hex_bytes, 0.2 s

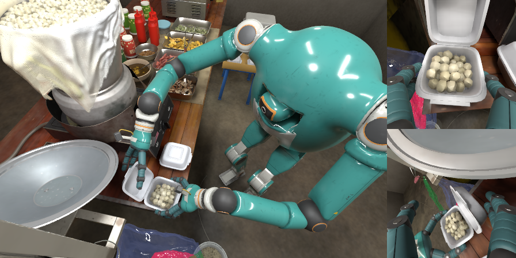R -173 594 242, -22 61 -76, -51 59 62, 126, tips 0 -73 145, 12 72 146, -12 72 146. L -70 709 210, -76 61 23, 29 0 96, 105, tips 0 62 145, 12 -62 147, -12 -58 147. Camera 736, 3 81 58, 100 -4 0

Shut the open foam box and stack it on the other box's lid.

7DD6887A28067E489E000800800800800800800800800800800800800800800800495800800800800800800800800800
